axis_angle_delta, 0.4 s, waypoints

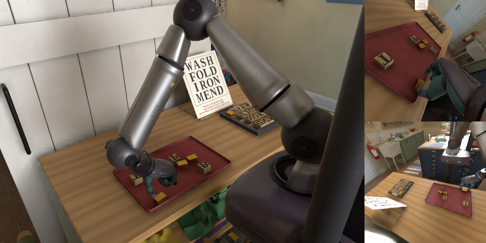R 386 181 49, 0 -1 -100, 16 -99 1, 27, tips 15 18 124, 15 76 125, 6 44 74, -10 41 66, -22 39 60. Base. Camera -162 501 636, 70 -52 -49, -62 -79 -3

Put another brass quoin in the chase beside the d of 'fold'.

position: -0.4 0.9 -0.3; rotation: 0.30 0.12 -0.95 1.0; gripper: 2.7; thumb: 0.0 0.0 0.0; index: 0.0 0.0 0.0; middle: 0.0 0.0 -0.1; ring: 0.0 0.0 0.0; little: 0.0 0.0 0.0
base: 0.0 0.0 0.0
